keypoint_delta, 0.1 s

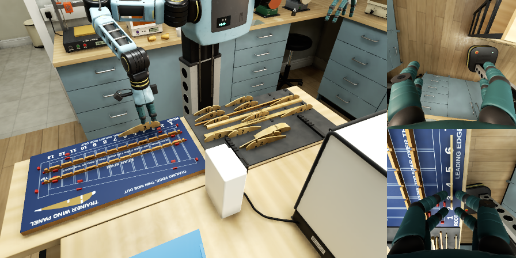R -187 546 695, 1 100 0, -39 0 92, 12, tips 19 -14 131, 19 14 131, -19 14 131, -19 -14 131. L 668 371 1198, 0 100 0, -83 0 -55, 112, tips 19 66 131, 19 -66 131, -19 -66 131, -19 66 131. Base. Camera 1482, -2 66 75, 100 3 0

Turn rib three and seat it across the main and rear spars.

R499512501498500503502500495t500500500i500500500m500500500r500500500 L500500500 B500500500
